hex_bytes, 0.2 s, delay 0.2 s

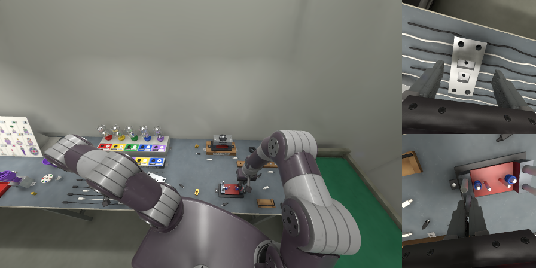R 239 768 296, 0 100 -1, -100 0 4, 9. L -456 809 248, 0 100 0, -100 0 -3, 84. Base. Camera 869, 0 76 65, 100 0 0

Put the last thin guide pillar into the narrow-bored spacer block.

8017FE831800800800FFF8008008008008008001BD800800800
